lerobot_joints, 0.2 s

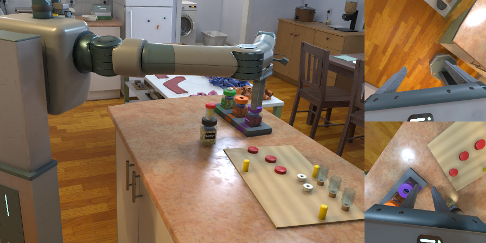R joints 99 77 -97 86 -88 91 107, 539 -629 144, 0 0 -100, -99 14 0, 44. L joints -27 130 40 123 123 -76 51, 458 311 306, 0 0 -100, 0 -100 0, 128. Torso joints 764. Base. Camera -928 -935 668, 85 36 -39, 41 -91 5
{"right_j1.pos": 98.5, "right_j2.pos": 76.9, "right_j3.pos": -96.9, "right_j4.pos": 86.1, "right_j5.pos": -88.1, "right_j6.pos": 91.5, "right_j7.pos": 107.3, "right_grip.pos": 34, "left_j1.pos": -27.2, "left_j2.pos": 130.0, "left_j3.pos": 39.9, "left_j4.pos": 122.5, "left_j5.pos": 122.9, "left_j6.pos": -76.3, "left_j7.pos": 51.4, "left_grip.pos": 100, "t1.pos": 764.1, "forward.pos": 0.0, "left.pos": 0.0, "turn_left.pos": 0.0}

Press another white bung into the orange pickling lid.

{"right_j1.pos": 97.8, "right_j2.pos": 84.9, "right_j3.pos": -96.3, "right_j4.pos": 88.4, "right_j5.pos": -89.3, "right_j6.pos": 91.4, "right_j7.pos": 102.1, "right_grip.pos": 34, "left_j1.pos": -27.2, "left_j2.pos": 130.0, "left_j3.pos": 39.9, "left_j4.pos": 122.5, "left_j5.pos": 122.9, "left_j6.pos": -76.3, "left_j7.pos": 51.4, "left_grip.pos": 100, "t1.pos": 764.1, "forward.pos": 0.0, "left.pos": 0.0, "turn_left.pos": 0.0}
